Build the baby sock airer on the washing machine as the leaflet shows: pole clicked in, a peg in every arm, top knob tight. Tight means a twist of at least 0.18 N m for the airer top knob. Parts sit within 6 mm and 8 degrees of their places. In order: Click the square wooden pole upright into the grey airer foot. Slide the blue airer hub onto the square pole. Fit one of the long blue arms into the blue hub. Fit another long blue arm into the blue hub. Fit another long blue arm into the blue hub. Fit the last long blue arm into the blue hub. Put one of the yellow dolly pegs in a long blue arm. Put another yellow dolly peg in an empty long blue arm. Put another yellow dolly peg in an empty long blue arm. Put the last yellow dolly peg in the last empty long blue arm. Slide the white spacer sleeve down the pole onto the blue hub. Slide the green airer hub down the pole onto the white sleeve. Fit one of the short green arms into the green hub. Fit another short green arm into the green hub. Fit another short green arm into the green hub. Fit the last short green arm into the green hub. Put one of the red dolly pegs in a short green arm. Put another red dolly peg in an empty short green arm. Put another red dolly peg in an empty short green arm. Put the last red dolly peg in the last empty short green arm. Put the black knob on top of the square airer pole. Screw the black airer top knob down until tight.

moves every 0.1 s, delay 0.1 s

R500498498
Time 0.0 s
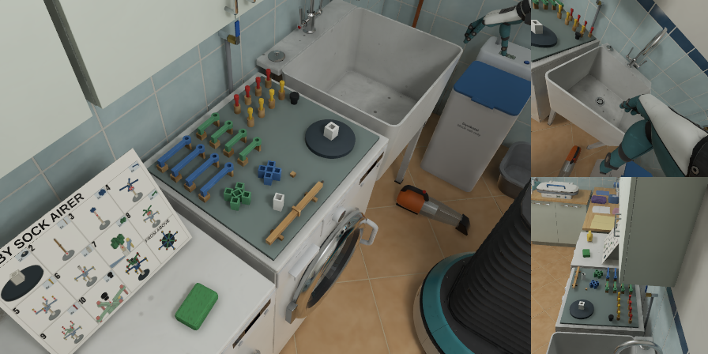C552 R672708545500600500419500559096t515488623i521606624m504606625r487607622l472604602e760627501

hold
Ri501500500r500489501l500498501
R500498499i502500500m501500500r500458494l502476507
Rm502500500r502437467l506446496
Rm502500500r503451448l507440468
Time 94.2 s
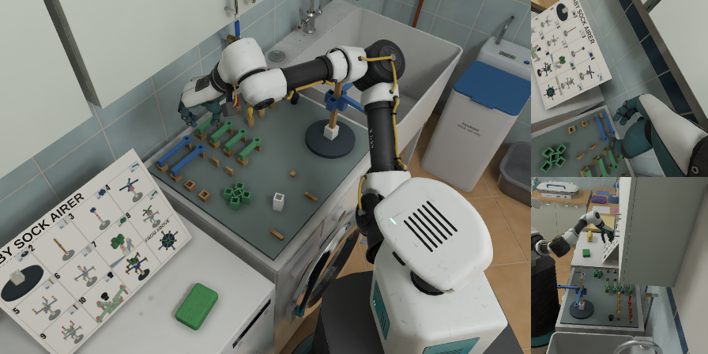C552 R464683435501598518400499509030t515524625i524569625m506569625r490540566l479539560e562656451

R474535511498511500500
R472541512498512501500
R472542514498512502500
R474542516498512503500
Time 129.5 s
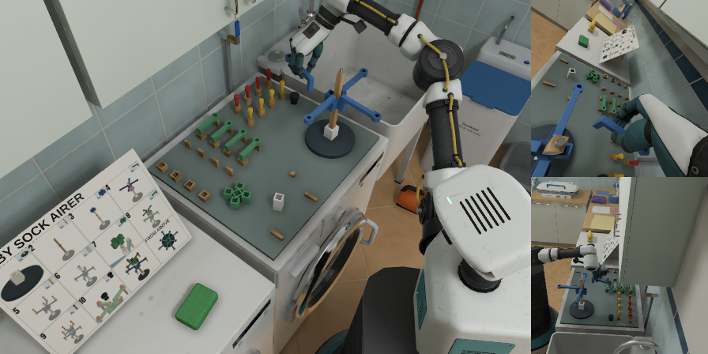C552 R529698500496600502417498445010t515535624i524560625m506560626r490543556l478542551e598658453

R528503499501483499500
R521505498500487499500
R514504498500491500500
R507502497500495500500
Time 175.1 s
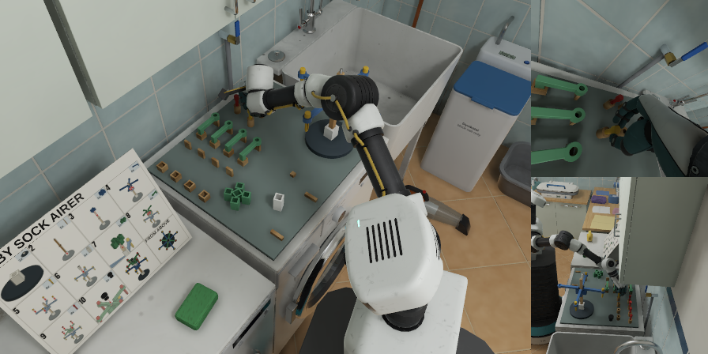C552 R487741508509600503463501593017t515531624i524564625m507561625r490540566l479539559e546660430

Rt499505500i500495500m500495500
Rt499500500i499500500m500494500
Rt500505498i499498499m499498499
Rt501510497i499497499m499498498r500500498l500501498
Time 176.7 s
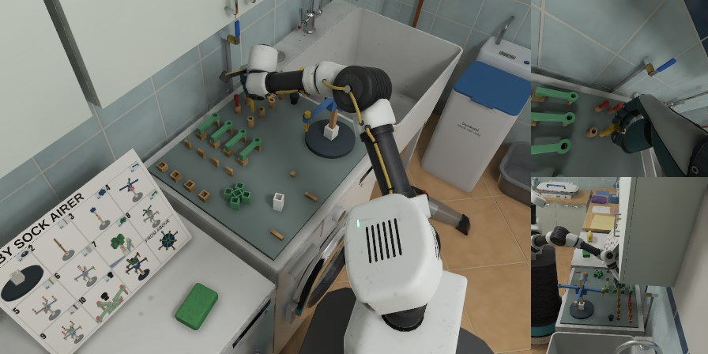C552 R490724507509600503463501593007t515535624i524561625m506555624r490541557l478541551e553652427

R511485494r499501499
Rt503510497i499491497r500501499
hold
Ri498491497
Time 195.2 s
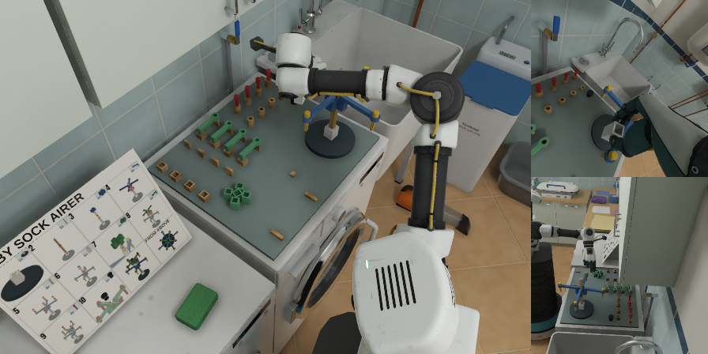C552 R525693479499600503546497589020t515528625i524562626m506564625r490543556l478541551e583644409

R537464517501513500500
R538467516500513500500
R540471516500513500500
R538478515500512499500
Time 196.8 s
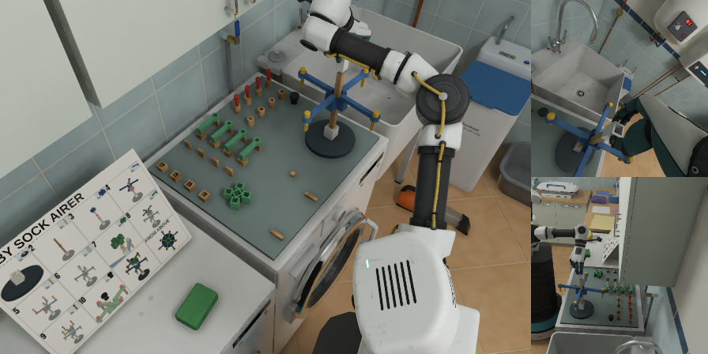C552 R551678492500600503571498570020t515528625i524562626m506564625r490543556l478541551e586647411

R501505498
R501504498
R500505498
R500505498
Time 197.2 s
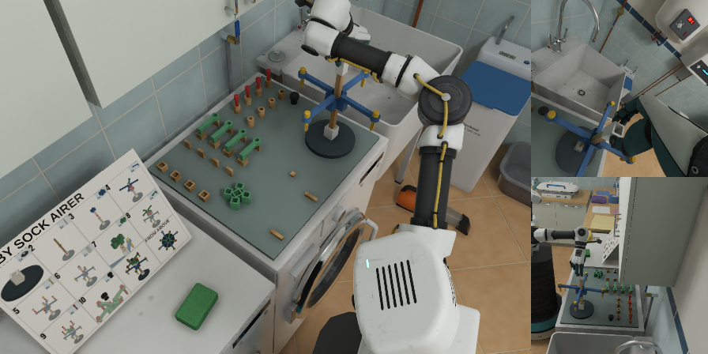C552 R551681492500600503571498570020t515528625i524562626m506564625r490543556l478541551e588649412

R501504498
R501502498
hold
hold
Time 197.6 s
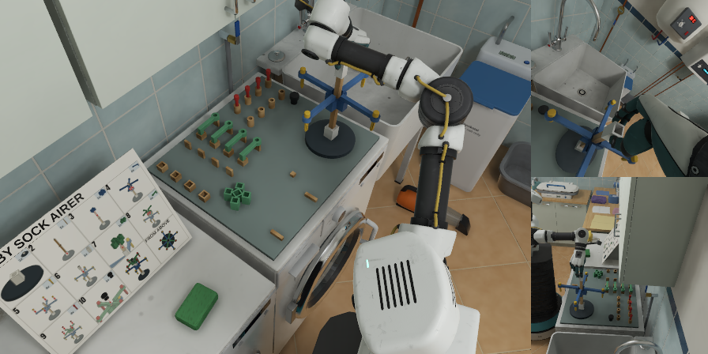C552 R551683492500600503571498570020t515528625i524562626m506564625r490543556l478541551e589650413

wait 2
R501505498
R501513498
R501520499
R500522499
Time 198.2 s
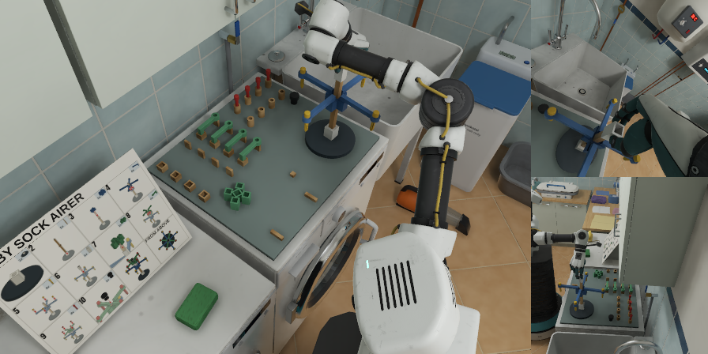C552 R551687492500600503571498570020t515528625i524562626m506564625r490543556l478541551e591652414

R500522498
R500521498
R501520498
R501516498
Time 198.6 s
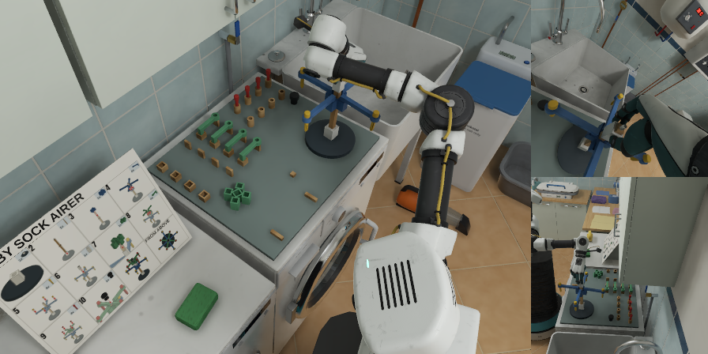C552 R551697492500600503571498570020t515528625i524562626m506564625r490543556l478541551e594660417

R501511498
R500508498
hold
hold
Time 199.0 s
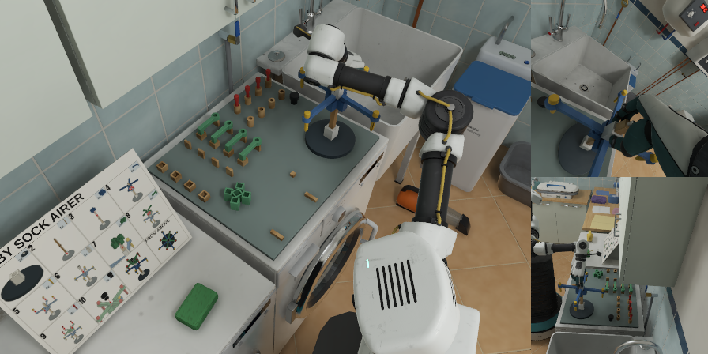C552 R551702492500600503571498570020t515528625i524562626m506564625r490543556l478541551e596665419

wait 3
Rt500506499i499496499m500498499
Rt500501500i500499500m500499500
R501497498t500498500i500502500m500502500
R501495498t500496500i500504500m500504500
R500487498t500490500i500514499m500511500r500499502l500499501
R499478498500498499500t500480500i499522499m500521500r500498504l501498505
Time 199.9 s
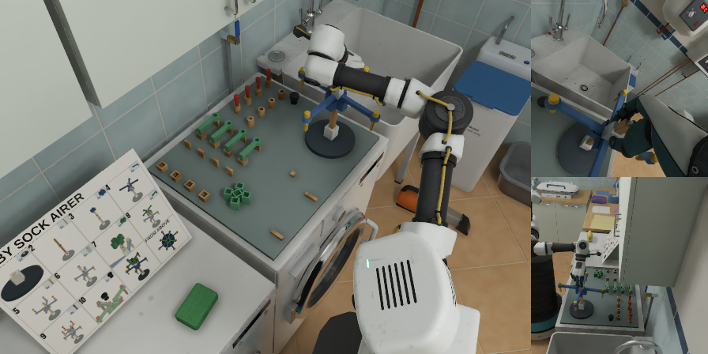C552 R551702492500600503571498570025t514526625i524565626m506566625r490543556l478541551e596665419

R495474497501492498500t501471499i499530498m500527500r500499503l500499504
R489476496501486497500i500523499m500523499r500499506l500499503
R483481495502482496500l500500502
R479487494502481496500t500496500i500504500m500505500r500499505
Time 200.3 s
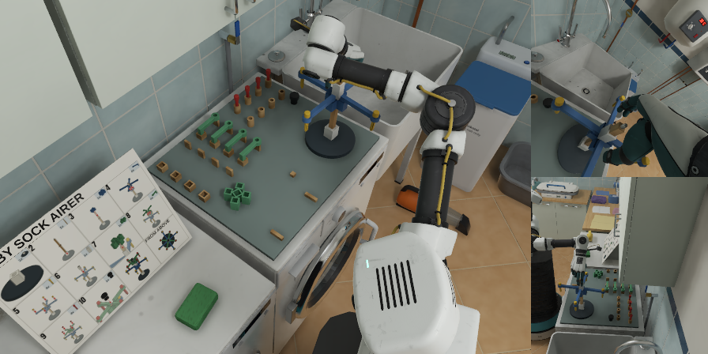C552 R549693491502600503564496577083t515498624i524596625m506595626r490541561l478539555e594658416

R475493492501481496500r500500502l501500502
R472499490501481496500r500500502
R470504486501480497500l500500502
R470508484501480497500l500500502
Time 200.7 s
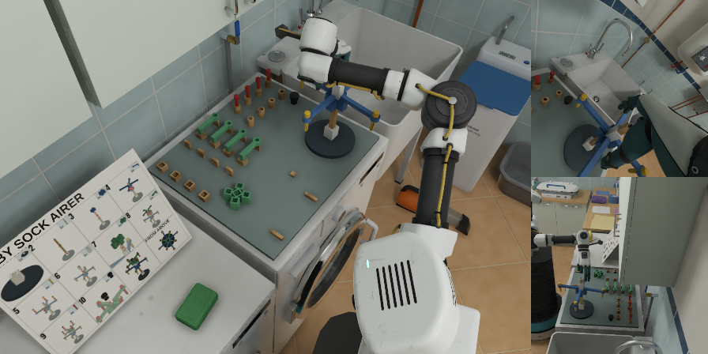C552 R539691489508600506541491591092t515494624i524600625m506600625r490540565l479539557e592654414

R470511481500480497500
R469514479500480496500
R470515478500480497500
R470517477500480497500
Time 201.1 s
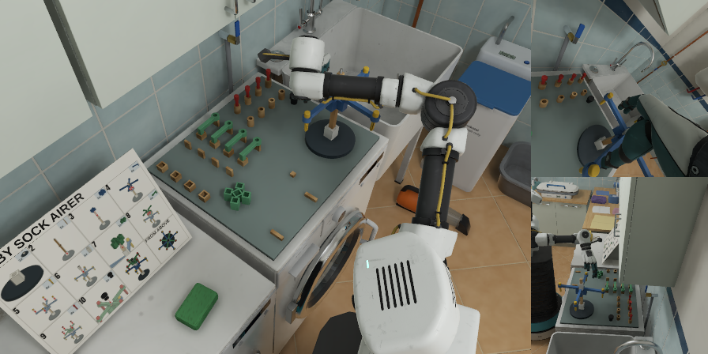C552 R527696482511599509514489598092t515494624i524600625m506600626r490540566l479539559e592654414

R471518476500480497500
R471518475500481497500
R472518474499480497500
R473519474499480497500
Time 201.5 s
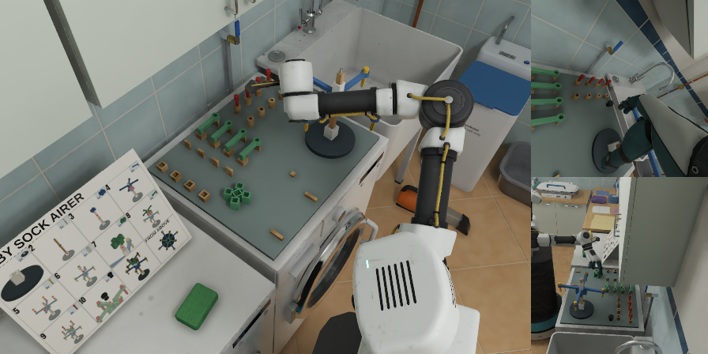C552 R515703473513598513486489598092t515494624i524600625m506600626r490540566l479539559e591654415

R474519474500480497500
R475520473500480498500
R476519473500480498500
R477520473499480498500
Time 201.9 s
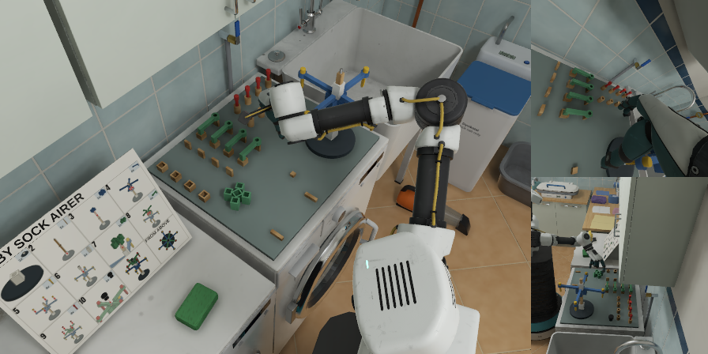C552 R504712463513598516458491590092t515494624i524600625m506600626r490540566l479539559e588653415

R478519473500481498500
R478519472500480498500
R479519473500480498500
R480519473499480498500
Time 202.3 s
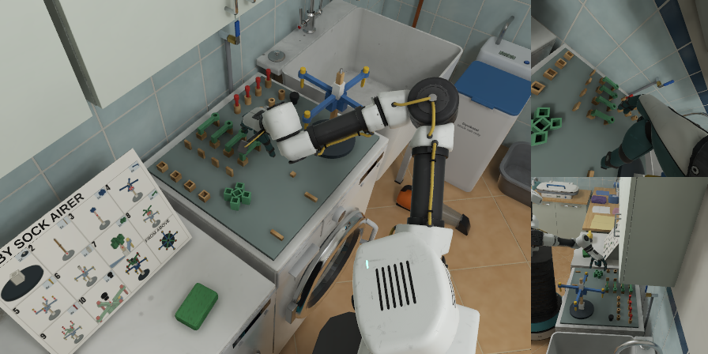C552 R495721453512597520435493575092t515494624i524600625m506600626r490540566l479539559e584653415

R482519474499480498500
R483519474500480498500
R484519475500480498500
R485519477499481498500
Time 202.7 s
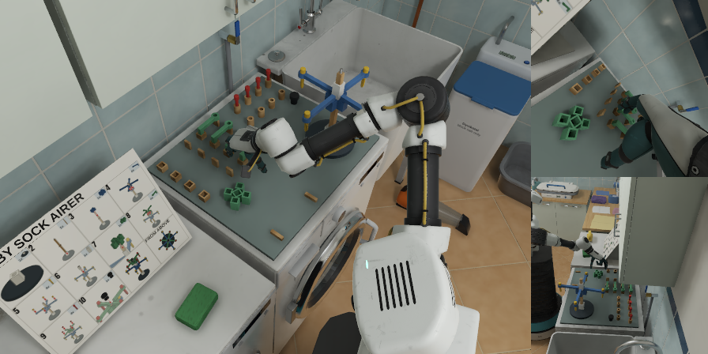C552 R487729442510597522416496554092t515494624i524600625m506600626r490540566l479539559e579652415

R487518480499481498500
R489518482500482498500
R492514487500486499500
R496510491500490499500
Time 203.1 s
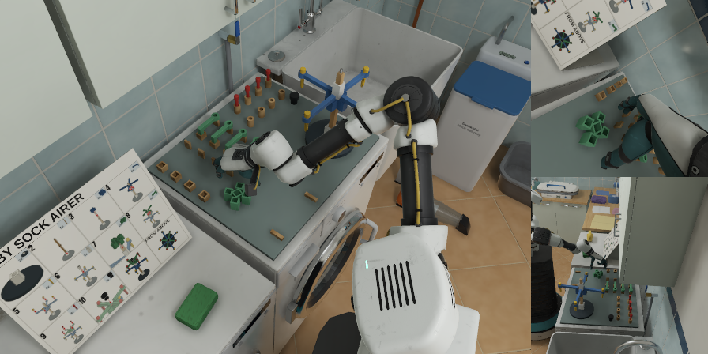C552 R481737434507597524405500530092t515494624i524600625m506600626r490540566l479539559e574652416

R498504496500494500500
R500500498
hold
hold
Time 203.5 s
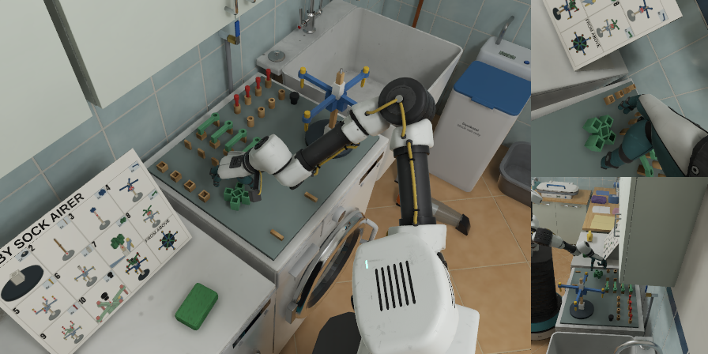C552 R480741432505597525402500520092t515494624i524600625m506600626r490540566l479539559e573654417

hold
R500507498
R500516498
R501521499
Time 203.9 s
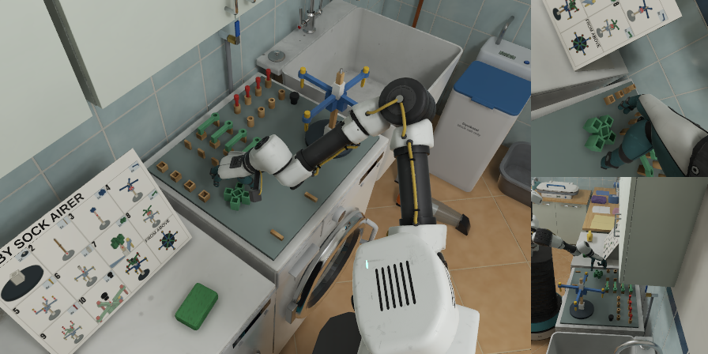C552 R480741432505597525402500521092t515494624i524600625m506600626r490540566l479539559e572654417

R501521499
R501518499
R501514499
R500508499
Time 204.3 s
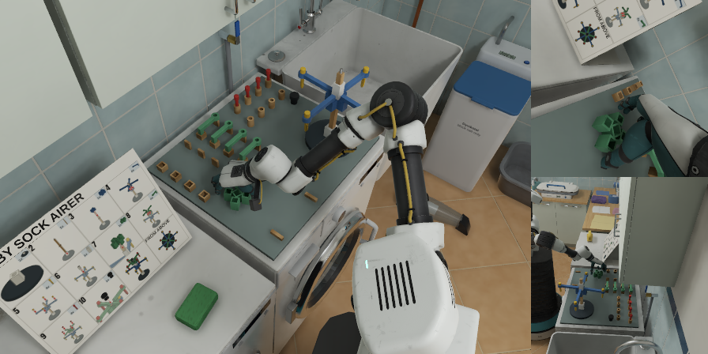C552 R480751432505597525402500521092t515494624i524600625m506600626r490540566l479539559e570659419

R500502498
hold
hold
R501498499
